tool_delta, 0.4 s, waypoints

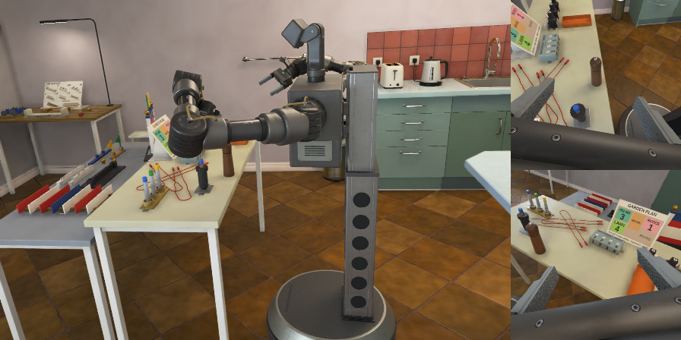R 35 352 2088, -87 42 -27, -42 -32 85, 110. L -206 354 1541, 17 58 80, 91 21 -35, 110. Base. Camera 682, -2 35 94, 100 6 0

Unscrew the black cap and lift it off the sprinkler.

L490497514491491512495 B500500500
